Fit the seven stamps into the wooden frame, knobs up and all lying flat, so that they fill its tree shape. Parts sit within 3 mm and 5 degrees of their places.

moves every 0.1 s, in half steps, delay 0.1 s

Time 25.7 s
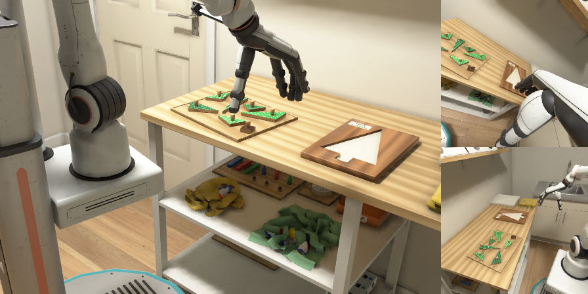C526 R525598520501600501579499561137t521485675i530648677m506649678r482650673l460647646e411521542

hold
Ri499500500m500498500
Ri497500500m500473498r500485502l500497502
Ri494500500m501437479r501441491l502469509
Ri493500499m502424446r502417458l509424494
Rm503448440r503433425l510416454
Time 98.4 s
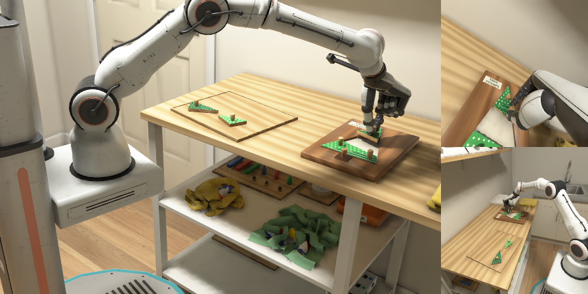C526 R614641577500600500578500563002t521549676i523581679m509564589r485561580l469559572e491553543

R499500497504496500500
R501502498507494498500
R501506498
R497510501503498499500
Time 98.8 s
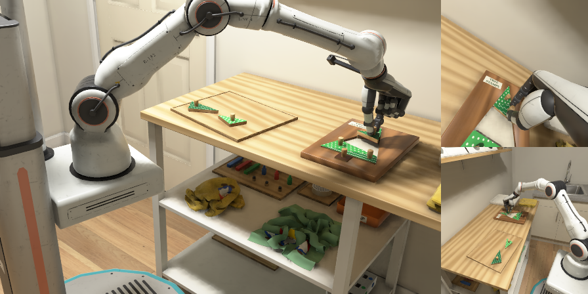C526 R615641577501600503576498565002t521549676i523581679m509564589r485561580l469559572e492554542

R497512501
R498512499
R498510499
R497506501
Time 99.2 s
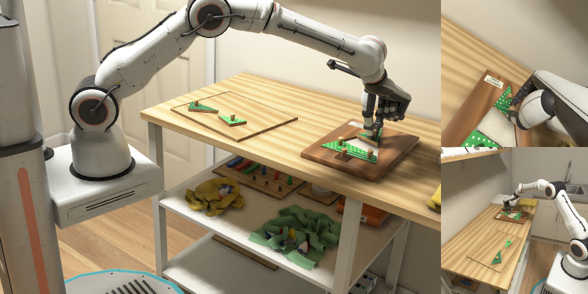C526 R615644577501600503575497566002t521549676i523581679m509564589r485561580l469559572e493555542

R499502502
R501502503
R501502503
R501500503t502508498
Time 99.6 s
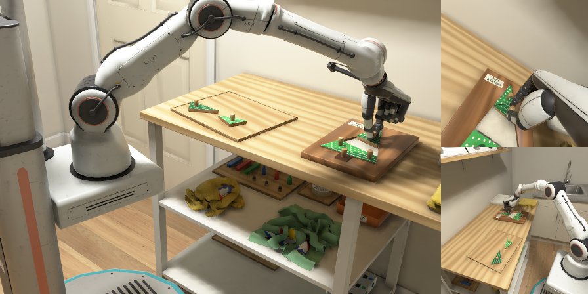C526 R615645578501600503575497566002t521549676i523580679m509564589r485561580l469559572e494555542

hold
R499500502
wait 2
Rt501505499i501496499
Rt500501500i500501500
Rt500499500
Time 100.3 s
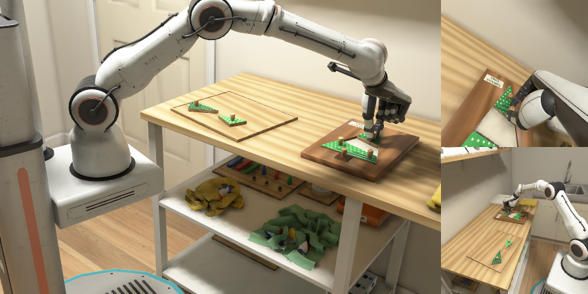C526 R616645578501600503575497566003t522548677i523580679m509564589r485561580l469559572e494556542

Rt500499500i499502500
Rt500498500i499502500
Rt500497500i499503500
Rt500495500i499507500m500497504r500499502l501498504
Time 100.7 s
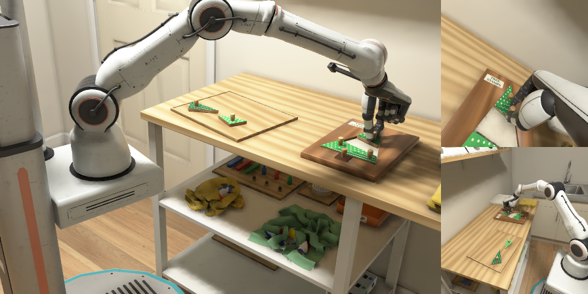C526 R616646578501600503575497566007t521545677i522583679m509564589r485561580l469559572e494556542

Rt500497500m500499505r500497509l500498505
R498498499t500501500m499499510r500499507l501497505
Rm499500507r500499503l501499506
R498492499m500500504r500500503
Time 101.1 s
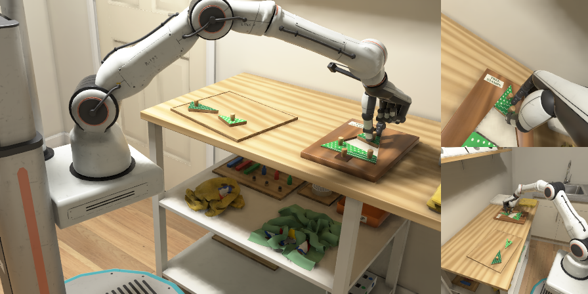C526 R616646578501600503575497566012t521543677i522589679m509562597r485559587l469556578e494556542

R498484499m500500503l500501504
R496472500500498500500m500500503r500500503l500500503
R488462504500496500500m500500503r500500503
R473458509500490500500m500500503
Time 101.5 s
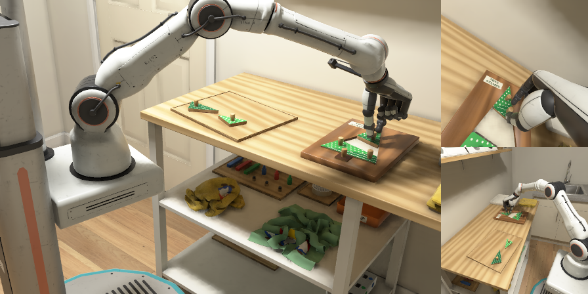C526 R615641578501600503574497567010t521544677i522589679m509562602r485558591l469556583e492554542

R454460514500480500500m500500503r500499502l501499501
R434470521499470502500m499500503r500499502
R411482530499460502500
R394494536499452502500m500500501
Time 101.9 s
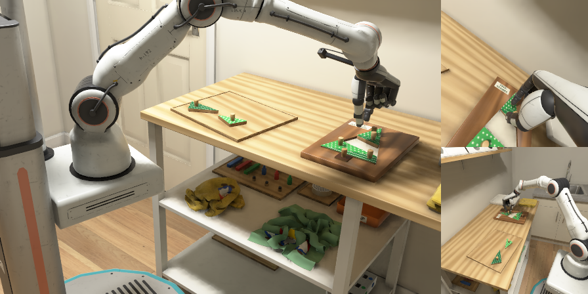C526 R602635583501600503559497581010t521544677i522589679m509562605r486557593l470555584e486546542

R383496536499446504500
R380498537499444504500
R380500539499444504500
R379500541498444506500
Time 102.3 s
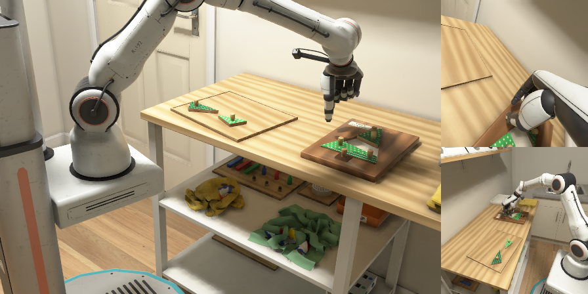C526 R577634591502600502522498597010t521544677i522589679m509562605r486557594l470555585e476538543

R380500539498444506500
R378500538500442506500
R378498538500444506500
R380498539498444506500
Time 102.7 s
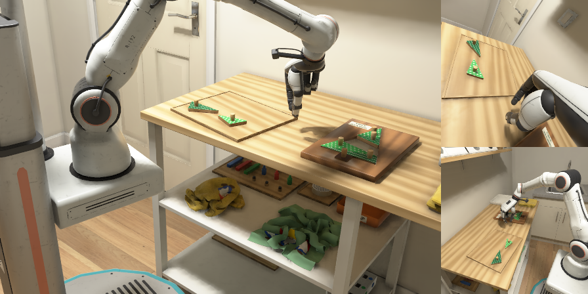C526 R555634598501600501486499599010t521544677i522589679m509562605r486557594l470555585e470534545

R380500539499444504500
R382500538499446504500
R385498535498448506500
R397502533498452506500
